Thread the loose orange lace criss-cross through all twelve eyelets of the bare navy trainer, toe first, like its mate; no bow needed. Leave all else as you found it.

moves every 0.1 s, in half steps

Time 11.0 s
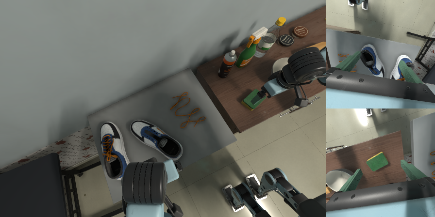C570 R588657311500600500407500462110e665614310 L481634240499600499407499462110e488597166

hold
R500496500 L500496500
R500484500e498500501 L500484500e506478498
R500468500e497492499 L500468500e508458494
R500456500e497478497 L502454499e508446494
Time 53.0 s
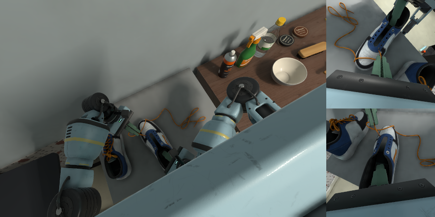C570 R482669259443572540557500582000e554628302 L453665280547581466452491413003e428612222

hold
hold
hold
hold
hold
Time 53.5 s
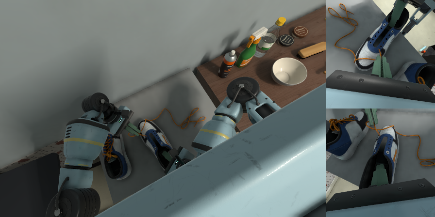C570 R482669259443572540557500582000e554628302 L453664280547581466452491413003e428612222

hold
hold
hold
hold
hold
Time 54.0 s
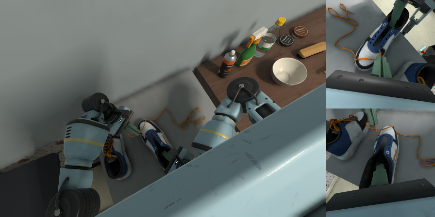C570 R482669259443572540557500582000e554628302 L453664280547581466452491413003e428612222

hold
hold
L499502502
L499506502
L500508500
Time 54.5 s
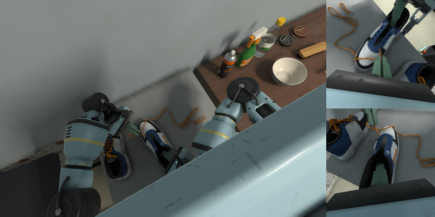C570 R482669259443572540557500582000e554628302 L453665280547581466452491413003e428612222

L503506499
L505504498
L505504498
hold
hold
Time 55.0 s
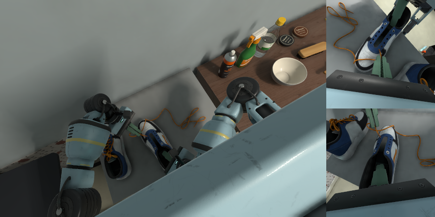C570 R482669259443572540557500582000e554628302 L454666280547581466452491413003e428613222

L500500500
hold
hold
L503506499
L504510500
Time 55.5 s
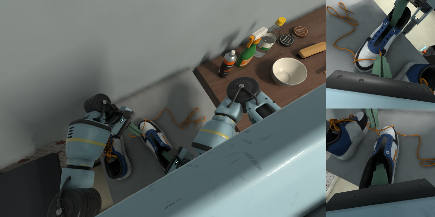C570 R482669259443572540557500582000e554628302 L454666280547581466452491413003e428613222

L509508500
L512506499
L513506497502500501500
L511506497503498504500
L508506497503498504500
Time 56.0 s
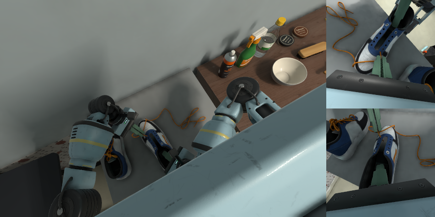C570 R482669259443572540557500582000e554628302 L457668279546582467452491413003e428614221

L505508498503498504500
L504506497504496506500
L504504497504496506500
L506500496504496506500
L508500497505496507500e485488490
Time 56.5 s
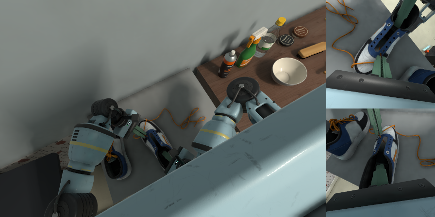C570 R482669259443572540557500582000e554628302 L458670278544585470455492411003e425614219

L508498497505496507500
L508498497505496507500
L508500497504496506500
L507498499504496505500
hold
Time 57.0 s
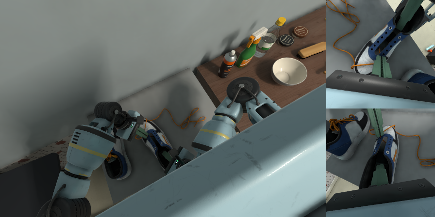C570 R482669259443572540557500582000e554628302 L460669278539589476459493409003e422612216

L500500500501498503500
hold
L500500500500500500500
hold
L497500501497500496500
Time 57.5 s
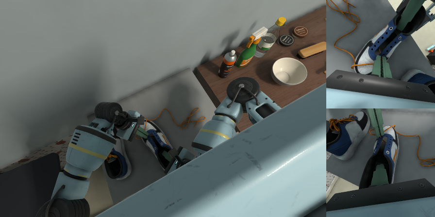C570 R482669259443572540557500582000e554628302 L461669278538589477460493409003e421612216

L493502501494500495500
L491502504493500492500
L491502504493500492500
L491502504
L491500504497502496500
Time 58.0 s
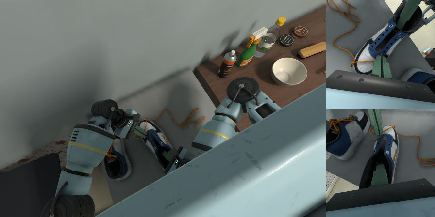C570 R482669259443572540557500582000e554628302 L459670278543586472459491409003e424613218

L491498504498502495500
L493498505498502495500
L492498507498504495500
L494496508498506495500
L495496509498508495500
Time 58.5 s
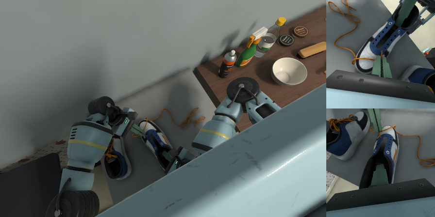C570 R482669259443572540557500582000e554628302 L456669280546583469456491411003e427613221

L498496508500508496500
L500498504501506498500
hold
hold
hold
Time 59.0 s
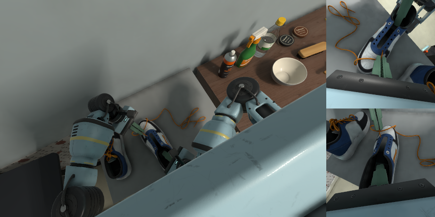C570 R482669259443572540557500582000e554628302 L456668281547582467452492413003e430613223

L500500496499496502500
L502500492498492504500
L505502491500492504500
L508504493503496504500
L507504495503498504500
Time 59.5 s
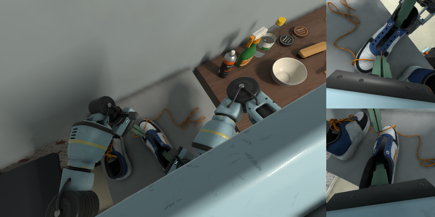C570 R482669259443572540557500582000e554628302 L457669280546583469456491411003e426613220

L509504496502498505500
L508504497502498505500
L508502497502498505500
L507500495502496505500
L509500496501496503500
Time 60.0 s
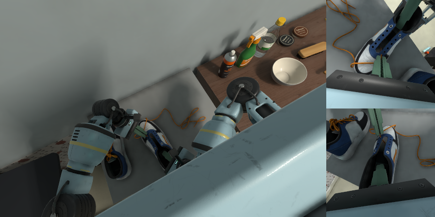C570 R482669259443572540557500582000e554628302 L459670279542586472459491409003e424613218

L509498496501496503500
L508498497501496503500
L504498497
L501500498500498500500
L500500500
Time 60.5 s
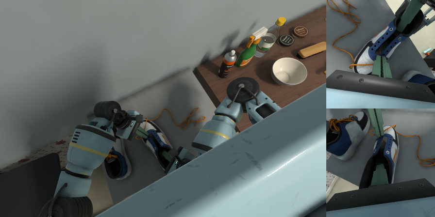C570 R482669259443572540557500582000e554628302 L461669278541587474462490408003e423613217

hold
hold
hold
hold
L502500501
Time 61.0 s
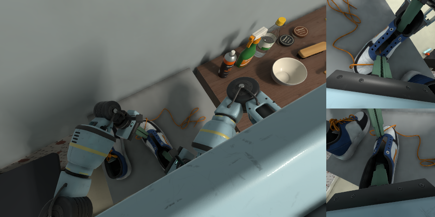C570 R482669259443572540557500582000e554628302 L461669278542587474462490408003e423613217

hold
hold
hold
hold
hold
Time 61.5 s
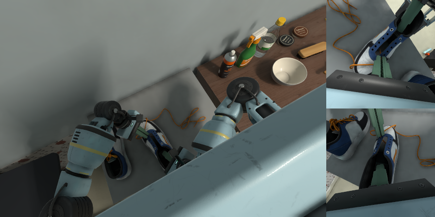C570 R482669259443572540557500582000e554628302 L461669278542587474462490408003e423613217

hold
L496502503499506497500
L493502505500512496500
L491502509500518496500
L491502509502520496500
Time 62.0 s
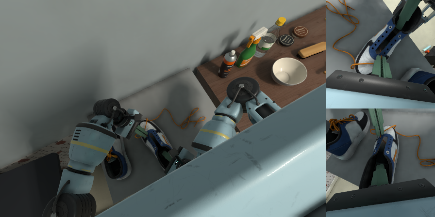C570 R482669259443572540557500582000e554628302 L460670279542586471456491410003e426613220

L496500507504516497500
L501500503503512499500
L504500497502508501500
L507502495501504503500
L507500495
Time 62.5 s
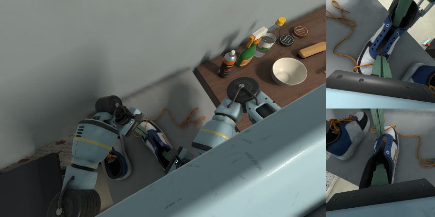C570 R482669259443572540557500582000e554628302 L460670279539586468446493416003e428613221

L505498494
L503498495
hold
hold
hold
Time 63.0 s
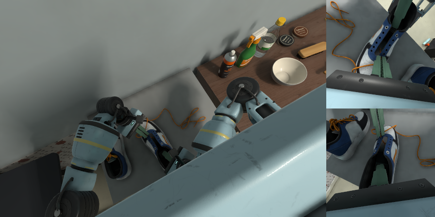C570 R482669259443572540557500582000e554628302 L461669278538586468446493416003e427613221

hold
hold
hold
hold
R505486496
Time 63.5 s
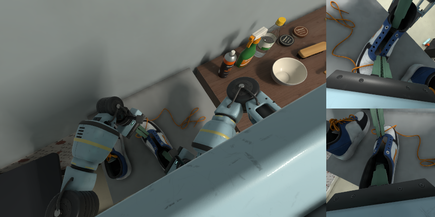C570 R482669259443572540557500582000e554628302 L461669278539586468446493416003e427613221

R507472490e487482503
R510472485e479470502
R513484480e474466502
R512502481e475470501
R508520488e480478499
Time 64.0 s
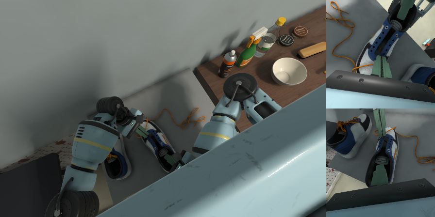C570 R485665255443572540557500582000e549621303 L461669278539586468446493416003e427613221

R502528496e491494500
R498526504
R495522511
R493520519
R491512522
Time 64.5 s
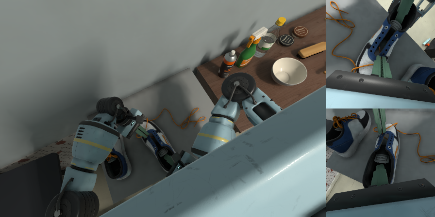C570 R484669255443572540557500582000e549620303 L461669278539586468446493416003e427613221

R491498518 L501500503
R491482513
R494472508
R498480504
hold
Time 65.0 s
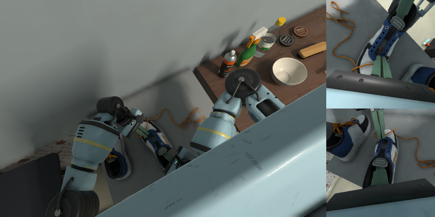C570 R482666259443572540557500582000e550617304 L461669279538586468446493416003e427613221

R500500500
hold
L500500500500500500510
R499498502
hold
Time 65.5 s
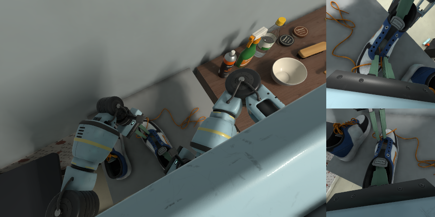C570 R482666259443572540557500582000e550617304 L461669279539586468446493416013e427613221

hold
R500500500
L498490504500496500500
L497480505498492499500
L498482504494482495500
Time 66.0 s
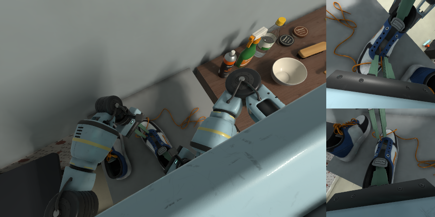C570 R482666259443572540557500582000e550617304 L461668279539586468447493415013e427612221

L502492501488472492500
L504496500488468492500
L507496499488468492500
L505496498488466492500
L505496498488466492500
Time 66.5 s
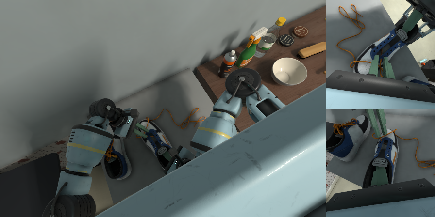C570 R482666259443572540557500582000e550617304 L462666279554580474473487405013e423614217

L504496497488468492500
L505496498487468491500
L505496498488466492500
L505496498488466492500
L505496498488468492500e476504472
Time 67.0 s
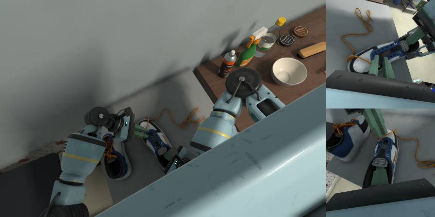C570 R482666259443572540557500582000e550617304 L463665278566573485503477403013e417618211

L505496498488468492500
L504496500488466492500
L505498498488466492500
L504498500488468492500
L504498500489468490500
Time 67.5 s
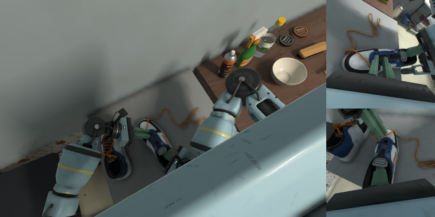C570 R482666259443572540557500582000e550617304 L465664278574567499530466411013e411619203

L504498502489468490500
L505498503488468492500
L508502502489474495500
L508506502493480496500
L505504503497490496500
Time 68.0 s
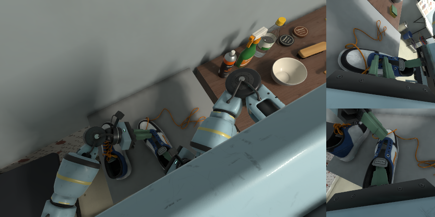C570 R482666259443572540557500582000e550617304 L467665279577563513549457424013e408621197

L502502501
L500500500500500500500
hold
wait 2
L503504499
L507508499
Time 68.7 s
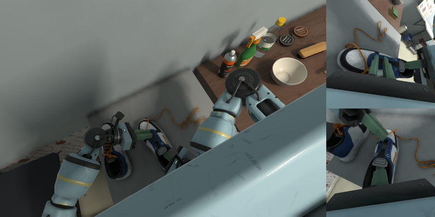C570 R482666259443572540557500582000e550617304 L467665279577562514549456425013e408622196

L507510499
L504508500
L503508499
L501510498
L501510498
